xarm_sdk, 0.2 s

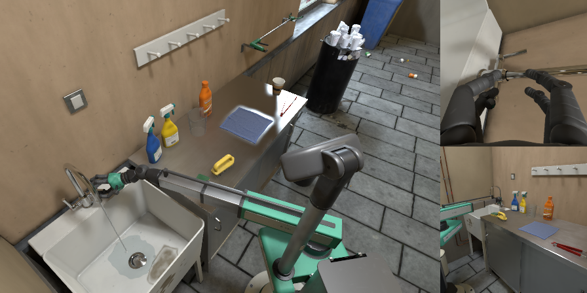R 425 960 431, -9 96 -27, 16 28 95, 40, tips 18 -28 146, 18 28 147, -18 28 147, -18 -36 147. Camera -379 512 1472, 69 -13 -71, -16 -99 3
arm.set_servo_cartesian([425.1, 959.9, 430.8, 105.9, -10.1, -177.4])
arm.set_gripper_position(268)
arm.move_thumb(18.4, -27.7, 146.3)
arm.move_index(18.4, 28.0, 146.8)
arm.move_middle(-18.4, 28.0, 146.8)
arm.move_ring(-18.4, -36.3, 147.3)

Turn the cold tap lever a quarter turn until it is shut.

arm.set_servo_cartesian([435.7, 967.6, 444.4, 102.6, -9.9, -176.8])
arm.set_gripper_position(271)
arm.move_thumb(18.4, -27.9, 146.3)
arm.move_index(18.4, 27.9, 146.8)
arm.move_middle(-18.4, 27.9, 146.8)
arm.move_ring(-18.4, -20.2, 145.3)
